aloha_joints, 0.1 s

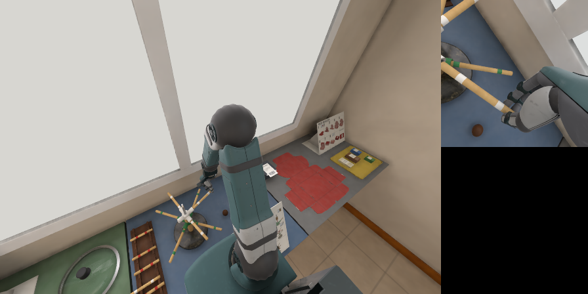R joints 5 24 131 12 -19, 432 -31 242, -39 -16 -91, 89 18 -42, 7, tips 15 35 124, 24 56 126, 6 57 125. Torso joints 768. Base. Camera 13 133 966, 65 -35 -67, -48 -88 0
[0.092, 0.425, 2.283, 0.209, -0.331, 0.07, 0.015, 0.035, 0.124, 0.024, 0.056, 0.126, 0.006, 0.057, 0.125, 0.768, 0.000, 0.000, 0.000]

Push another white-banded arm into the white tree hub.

[0.080, 0.428, 2.283, 0.206, -0.328, 0.00, 0.018, 0.047, 0.121, 0.023, 0.049, 0.123, 0.006, 0.052, 0.122, 0.768, 0.000, 0.000, 0.000]
